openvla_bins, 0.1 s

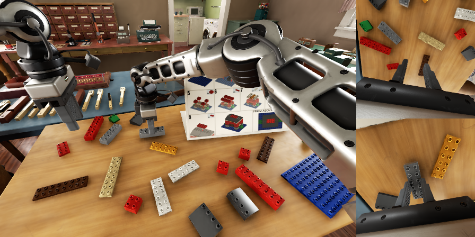R -101 36 557, 0 79 61, 19 60 -77, 25. L -261 3 373, 0 79 61, 30 59 -75, 38. Base. Camera 409, 0 -79 -62

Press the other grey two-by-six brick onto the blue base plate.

141 130 116 127 135 133 36 128 128 133 128 122 124 89 128 128 128
